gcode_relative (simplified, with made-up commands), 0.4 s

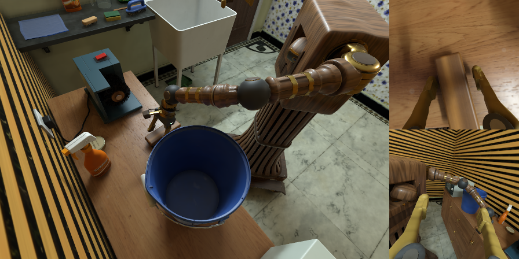R 408 -87 419, -33 94 -7, 94 32 -8, 100. L 649 351 33, 27 34 -90, 78 -63 0, 74. Camera 482 793 745, 1 -58 -82, -99 -14 8

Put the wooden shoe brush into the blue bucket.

T2 G91 G1 X-0.1 Y0.2 Z-1.1 A0.2 B-0.1 C0.0 S35.9
